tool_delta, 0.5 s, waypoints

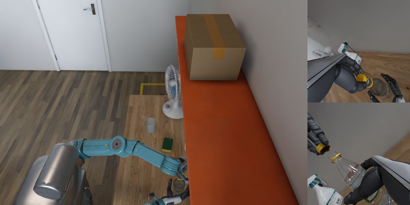R 136 1214 638, 37 0 93, 93 0 -37, 87, tips 15 -4 124, 21 97 126, 4 98 125. L 134 1075 629, 0 100 1, -53 0 -85, 24, tips 15 -25 124, 24 -62 125, 6 -65 125. Camera 1324, 0 68 73, 100 1 0

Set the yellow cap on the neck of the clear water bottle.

R500501524500500500455t500524500i500478500m500476500 L500500500500500500485t500490498i499503499m500507497
